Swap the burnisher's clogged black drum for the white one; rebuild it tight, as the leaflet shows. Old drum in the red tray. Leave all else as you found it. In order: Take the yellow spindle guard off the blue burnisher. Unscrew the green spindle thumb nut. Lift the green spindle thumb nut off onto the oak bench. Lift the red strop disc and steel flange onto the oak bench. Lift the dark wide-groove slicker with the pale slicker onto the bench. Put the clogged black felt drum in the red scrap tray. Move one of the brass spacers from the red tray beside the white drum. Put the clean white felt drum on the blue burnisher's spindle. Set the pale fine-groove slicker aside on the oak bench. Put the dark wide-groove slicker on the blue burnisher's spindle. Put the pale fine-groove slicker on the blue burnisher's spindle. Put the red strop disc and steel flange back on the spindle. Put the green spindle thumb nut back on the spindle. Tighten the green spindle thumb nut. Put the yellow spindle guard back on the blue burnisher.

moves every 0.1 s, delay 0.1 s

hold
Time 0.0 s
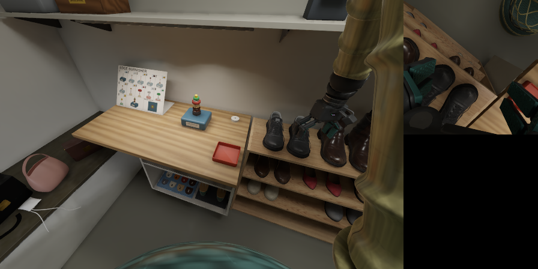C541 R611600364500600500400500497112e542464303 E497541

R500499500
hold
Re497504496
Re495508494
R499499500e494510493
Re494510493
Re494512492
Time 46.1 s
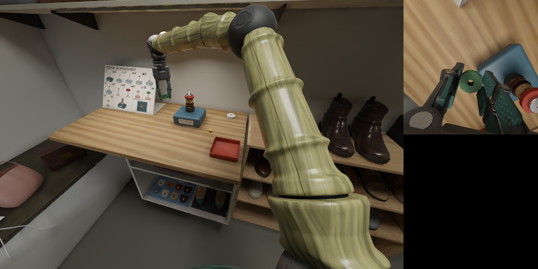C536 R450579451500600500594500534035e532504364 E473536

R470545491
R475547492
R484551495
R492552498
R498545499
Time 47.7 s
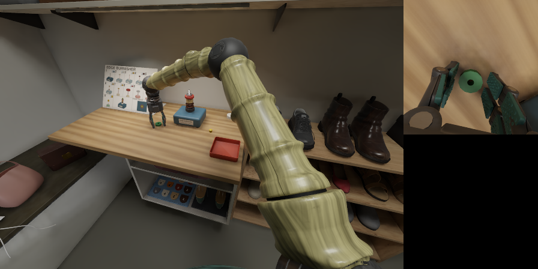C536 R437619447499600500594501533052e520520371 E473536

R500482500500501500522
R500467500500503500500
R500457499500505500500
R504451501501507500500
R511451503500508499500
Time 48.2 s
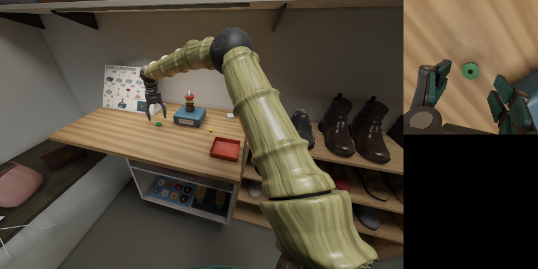C536 R437604447499600500596501528074e521515368 E473536

R519454505500509499500
R525457507500509500500
R528459508500509500500
R530459508500510500500
R530461509500510500500
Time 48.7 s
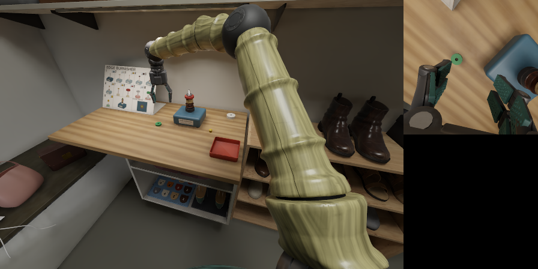C536 R449580451499600501599501511074e528504363 E473536

R534463510500510499500e520490496
R538473511499509499500e522494498
R544484513499509500500
R546494513500508500500
R545501512500507500500
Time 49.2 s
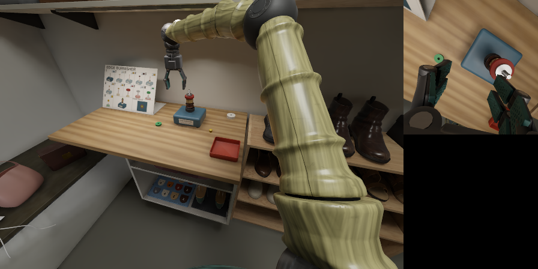C536 R470565457499600500600501493074e540498361 E473536

R535505510500505499500
R525504508500504499500
R512501503
R503499500
hold
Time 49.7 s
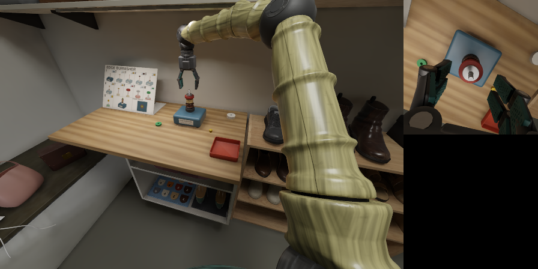C536 R484567461500600500599500486074e550498361 E473536

hold
R500510500
R500520499
R499526500
R499523500500500500488
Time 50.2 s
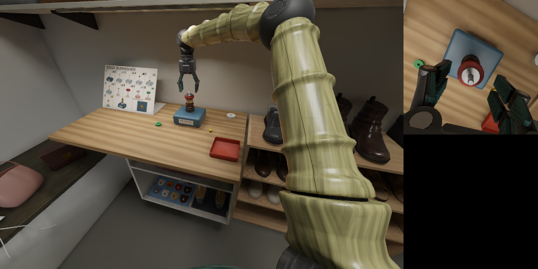C536 R484573461500600500599500486074e550499361 E473536

R500517499
R500511499
R500506499
hold
R500499500
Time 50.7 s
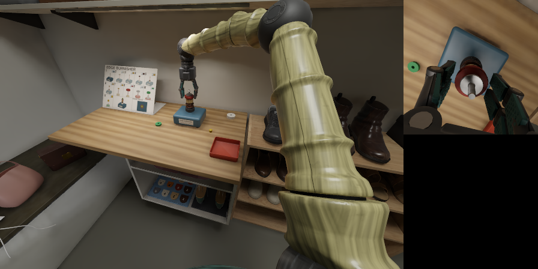C536 R484580460500600500599500486062e550501363 E473536

R500499500500500500493
hold
hold
hold
R500499500501500500496
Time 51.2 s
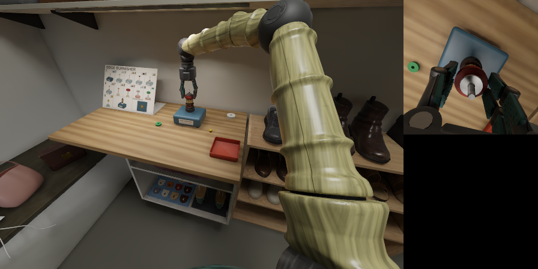C536 R484580461500600500599500486055e550501363 E473536

hold
hold
hold
R499499499500500500490
R499499499500500500490
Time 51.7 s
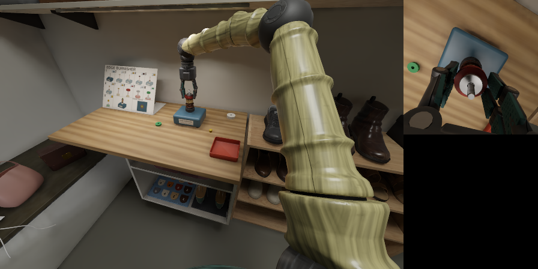C536 R484580461500600500599500486052e551501363 E473536

hold
hold
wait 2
R500491500
R500480500
R499469499
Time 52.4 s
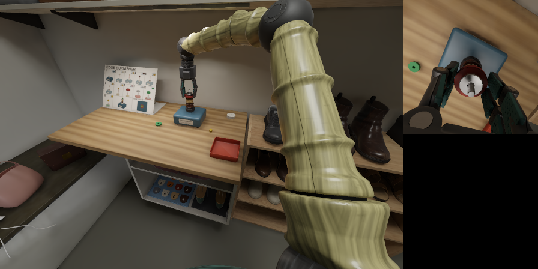C536 R484578461500600500599500486052e550500362 E473536

R501464499500500500500
R508468499500501500500
R518477498500502500500
R534490497500503500500
R546501496500504500500
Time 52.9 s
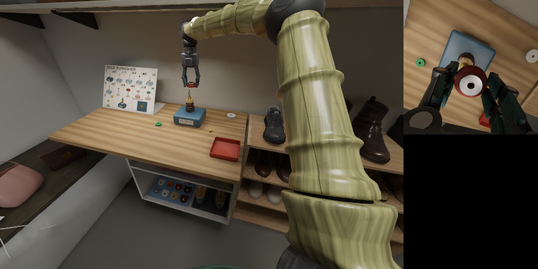C536 R490563460500600501599500484052e552496359 E473536

R550513496499506500500
R548522496499506500500e539502495
R540532497500506500500e534506498
R536539497500506499500e528508500
R531542497500506499500
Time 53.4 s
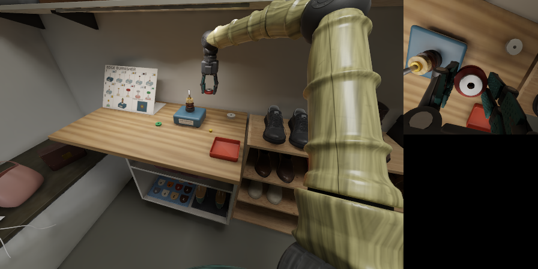C536 R514575458499600500596501474052e572495356 E473536

R529543497500505500500
R525545497500504500500
R520547498500503500500
R512551499
R505550499
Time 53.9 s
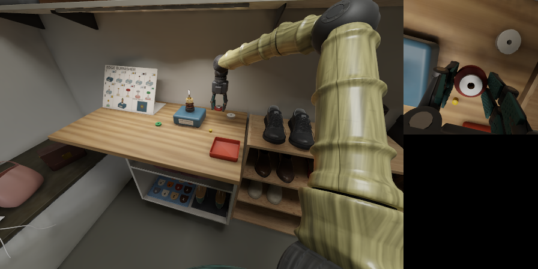C536 R528600457500600500594500466052e582501357 E473536

R502543500
R500533500
R500521499
R500512499501500500516
R499504499
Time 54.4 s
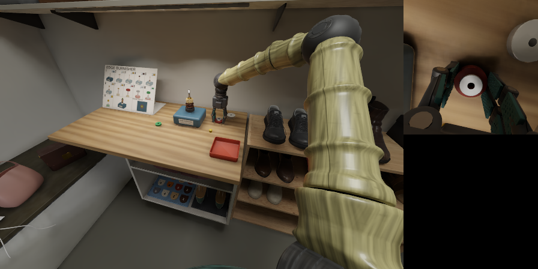C536 R529619457500600500594500466052e582509363 E473536

hold
hold
hold
hold
R500489500
R500476500500500500503
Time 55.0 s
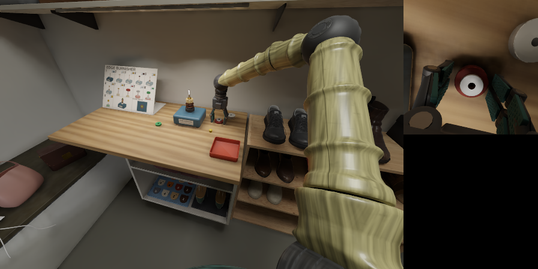C536 R529620457500600500594500466068e582509363 E473536

R499460499500499500500
R497451499500498500500e504486488
R492446500500496500500e500485489
R486447501500496500500e493486492
R477449502500495500500e485486495
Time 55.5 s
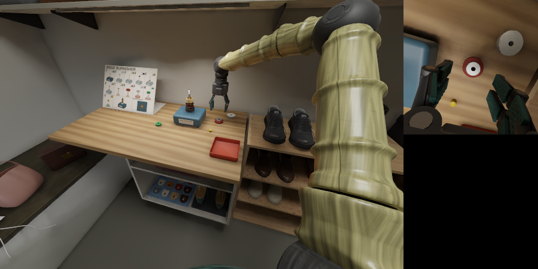C536 R526596457499600501595501470071e583502357 E473536

R471453501499495499500e480489497
R469454502500495499500
R468456502500495500500
R461462502500495500500
R454473503500495500500
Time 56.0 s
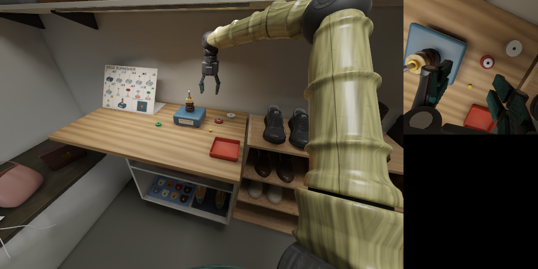C536 R511571458500600500598500479071e573496356 E473536

R448487504500496500500
R448499504500497500500
R458504503500497500500
R469503502
R485501501
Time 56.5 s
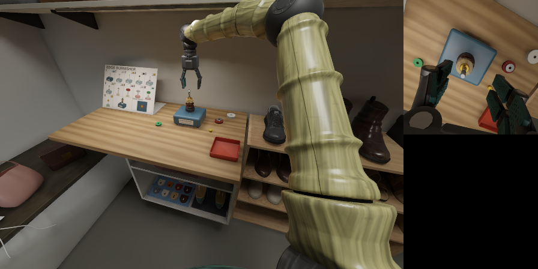C536 R487567460500600500599500486071e553497360 E473536

R495501500
hold
hold
R500511499
R500525499500499500500
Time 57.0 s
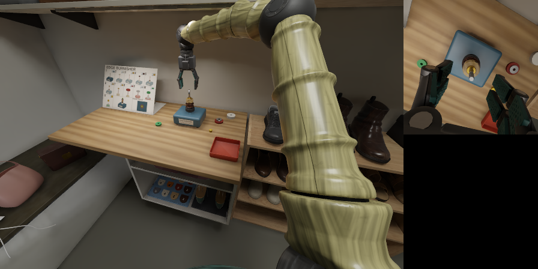C536 R484567461500600500599500486071e550498360 E473536

R501539500
R500544501
R500539499
R500530499500500500487
R500520499
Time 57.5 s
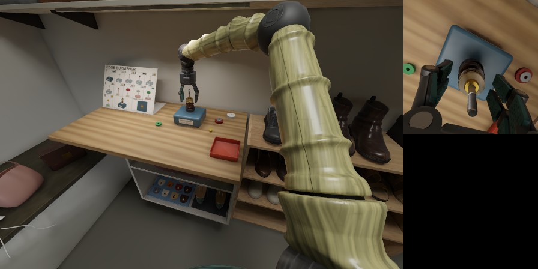C536 R484588460500600500599500487071e551503364 E473536

R500512500
R500505499
hold
hold
R499500500500500500494
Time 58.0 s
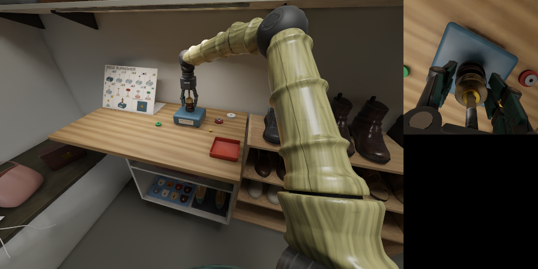C536 R484592461500600500599500487058e551504365 E473536

hold
hold
R500499499500500500495
hold
R500499500500500500490
